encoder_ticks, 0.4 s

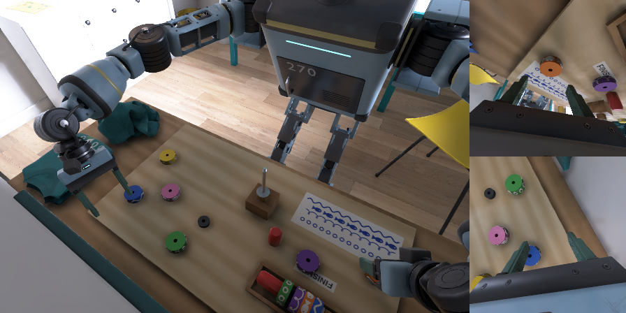R joints 119 28 -97 37 -56 74 -72, 711 -266 872, 12 48 -87, 97 -25 -1, 76. L joints 124 47 -103 72 120 -99 54, 517 325 875, -44 -25 -86, 50 -87 0, 76. Torso joints 364. Base. Camera 818 192 1416, -53 -39 -75, -55 84 -4
3397,2368,941,2468,1411,2887,1228,76,3453,2582,873,2868,3414,926,2663,76,364,0,0,2048

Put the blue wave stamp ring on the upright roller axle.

3419,2442,898,2617,1421,2834,1282,76,3450,2581,872,2867,3414,928,2661,76,366,0,0,2048
